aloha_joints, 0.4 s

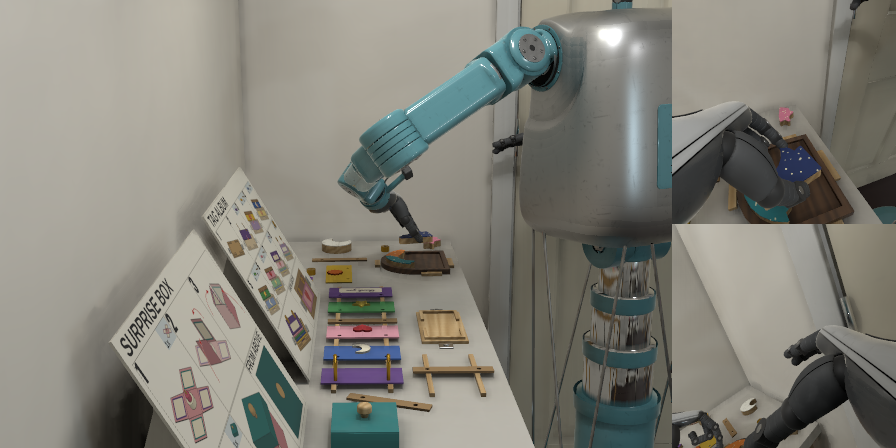R joints -12 12 -31 135 26 -35 44, 332 41 228, 11 93 -35, 97 -3 24, 96, tips 15 -12 123, 21 106 124, 4 106 125. L joints -21 65 -2 108 110 -42 -25, 319 295 81, -22 -55 -80, -92 40 -2, 30, tips 15 -16 124, 15 -78 125, 7 -45 63. Torso joints 362. Base. Camera -1290 1220 552, 88 -40 -24, -42 -91 -2
[-0.372, 1.128, -0.035, 1.884, 1.923, -0.734, -0.437, 0.32, 0.015, -0.016, 0.124, 0.015, -0.078, 0.125, 0.007, -0.045, 0.063, -0.203, 0.206, -0.534, 2.349, 0.457, -0.607, 0.761, 1.00, 0.015, -0.012, 0.123, 0.021, 0.106, 0.124, 0.004, 0.106, 0.125, 0.362, 0.000, 0.000, 0.000]

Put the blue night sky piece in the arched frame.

[-0.192, 1.046, -0.202, 1.792, 1.888, -0.916, -0.591, 0.16, 0.015, -0.030, 0.122, 0.016, -0.065, 0.123, 0.007, -0.045, 0.063, -0.203, 0.206, -0.534, 2.349, 0.457, -0.607, 0.761, 1.00, 0.015, -0.012, 0.123, 0.021, 0.106, 0.124, 0.004, 0.106, 0.125, 0.362, 0.000, 0.000, 0.000]
